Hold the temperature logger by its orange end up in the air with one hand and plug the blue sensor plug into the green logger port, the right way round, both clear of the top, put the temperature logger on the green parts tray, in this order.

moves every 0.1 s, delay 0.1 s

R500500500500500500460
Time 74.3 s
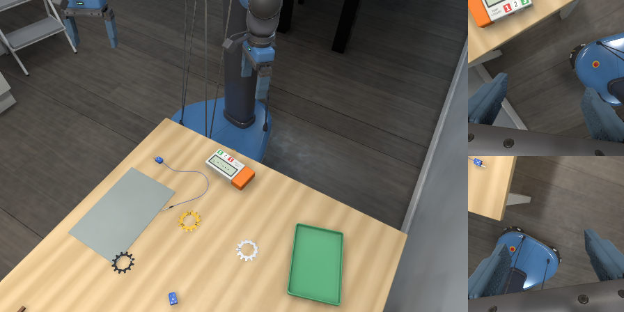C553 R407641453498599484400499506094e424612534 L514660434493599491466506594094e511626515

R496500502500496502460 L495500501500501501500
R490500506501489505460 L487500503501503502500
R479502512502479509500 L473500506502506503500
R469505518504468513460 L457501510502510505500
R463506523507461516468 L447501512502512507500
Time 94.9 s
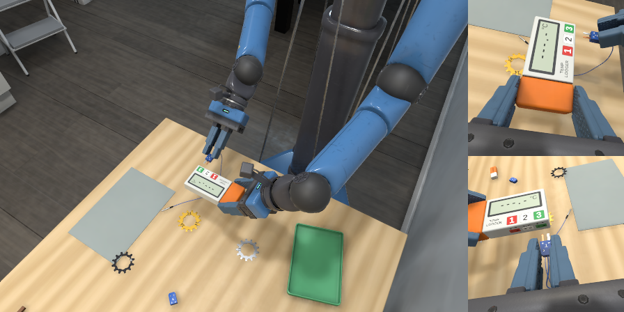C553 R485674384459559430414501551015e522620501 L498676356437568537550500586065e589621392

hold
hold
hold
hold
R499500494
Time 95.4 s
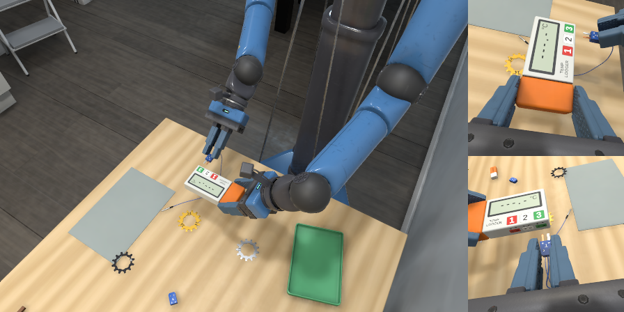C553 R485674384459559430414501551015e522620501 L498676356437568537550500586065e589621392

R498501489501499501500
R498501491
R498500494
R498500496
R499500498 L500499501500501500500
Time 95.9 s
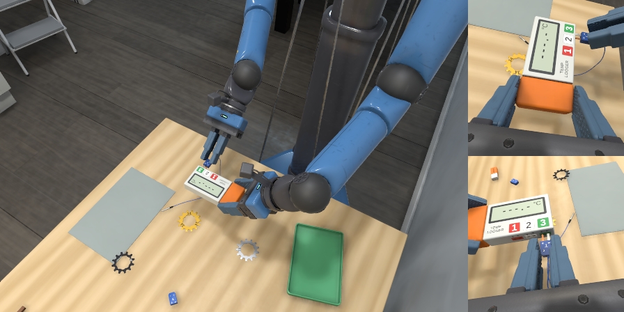C553 R484674379459560431414500550015e521622497 L498676356437568537550500586065e589621392

R499500499
R499500498
R499500498
L501499502501502501500
R500499499499500500500
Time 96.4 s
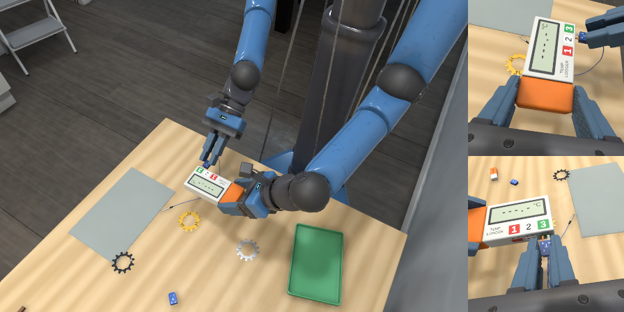C553 R484674379460560431413500550015e521622496 L498676356437568537550500586065e589621392

hold
hold
R498500497 L501499502501502500500
R497500495 L502499502501503500500
R496500494 L502499503501505500500
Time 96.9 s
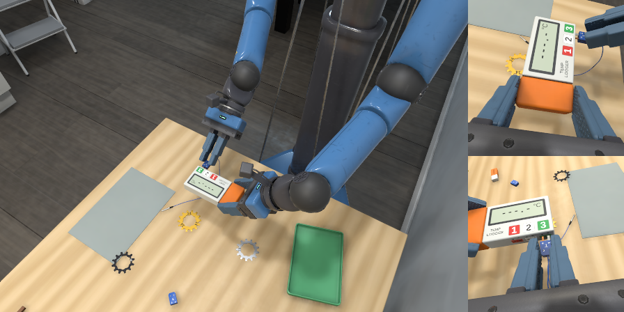C553 R483674378460559430413500550015e521622496 L498676356437568537551500586065e589621392

R496500493499500501500 L502500504502505500500
R496500493 L503500505502506500500
R496499493
R496499493 L504499508503507500500
R496499493 L504500508503508500500
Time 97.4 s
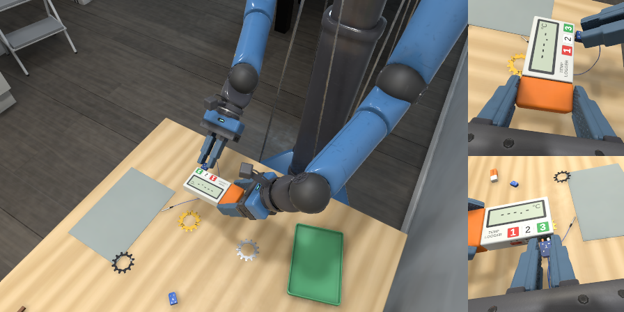C553 R482675377460560431413500550016e521623494 L498675355437568537551501586066e588621392

R496499493
hold
hold
hold
R499499498499499500500 L503501506501504499500
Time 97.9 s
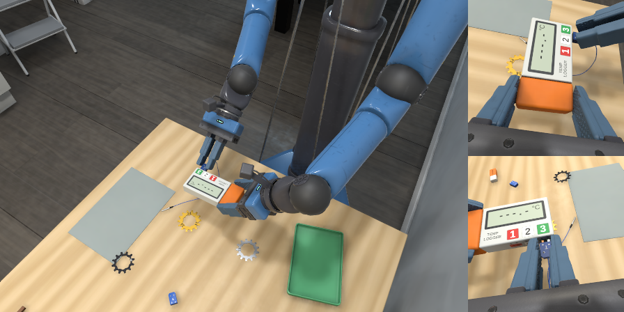C553 R482675376460560431413500550015e521623493 L498675355436567538552501586066e588621391

R499501501 L502501505501502499500
R500501502500499500500 L501501503501501499500
R501500502501500500511 L501500502500500500500
R500500501500500500500 L500499500
R500500501
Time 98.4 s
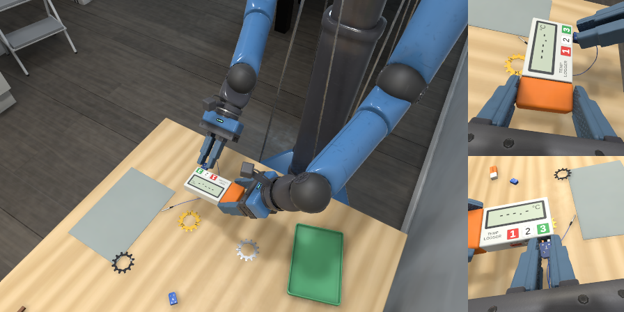C553 R482676377461561431413500549015e522623494 L498676356436567537550500586066e589621392

hold
hold
hold
hold
hold
hold
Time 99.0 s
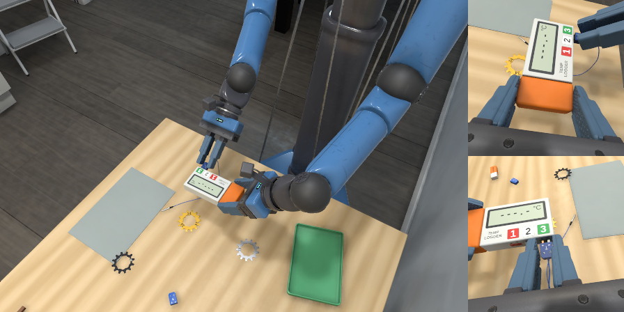C553 R482676377461560430413501549026e522622494 L498676356437568538551500586065e589621392

hold
R500499500500500500508
R500495502
R500490504500501499516
R499485506501504498500
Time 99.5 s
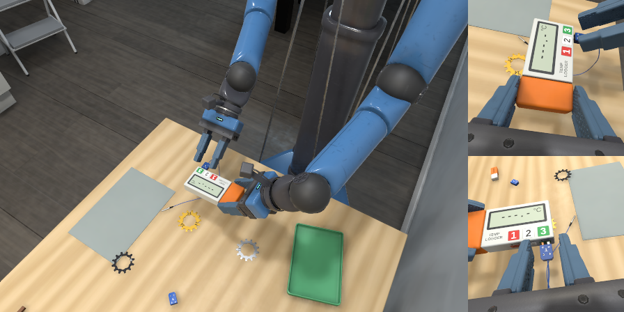C553 R482674378461561430413501549041e522622495 L498676356437568538551500586065e589621392

R498482505502508495522
R496486502503516489500
R494492498504523485530
R493496496505527483500
R493497495505529481500
